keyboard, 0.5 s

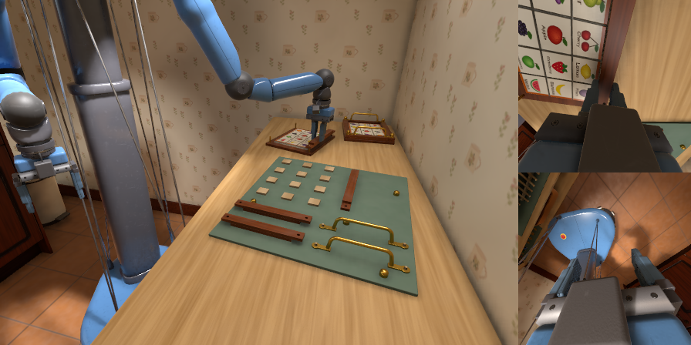R -501 377 606, 0 100 0, -77 0 -63, 94. L 237 384 1092, 0 100 0, 83 0 -56, 23. Base. Camera 1233, 0 44 90, 100 0 0

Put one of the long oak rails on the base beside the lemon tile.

L> d1 f16 s1 z10
